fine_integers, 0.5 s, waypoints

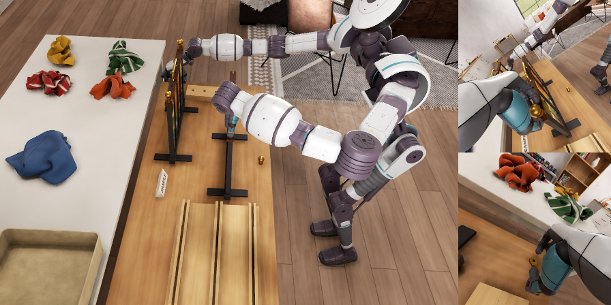R 891 -630 45, -1 1 -100, 97 -25 -1, 22, tips 24 29 134, 25 88 135, 9 54 93. L 690 216 399, 0 0 -100, 11 99 0, 37, tips 22 -29 153, 33 -86 155, 9 -86 154. Base. Camera 885 1494 1453, -11 -73 -67, -99 11 4
89117,-62985,4509,-24730,-19089,-14,2170,2409,2870,13350,2543,8768,13523,871,5392,9264,68963,21611,39875,-1712,-31365,51,3674,2162,-2916,15339,3338,-8616,15451,882,-8643,15441,0,0,0

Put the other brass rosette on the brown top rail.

91403,-64767,636,-24818,-19166,-13,2169,2416,2848,13351,2546,8773,13518,873,5397,9224,68916,21587,39910,-1711,-31366,69,3703,2145,-2932,15339,3333,-8612,15448,883,-8685,15437,2,-12,2
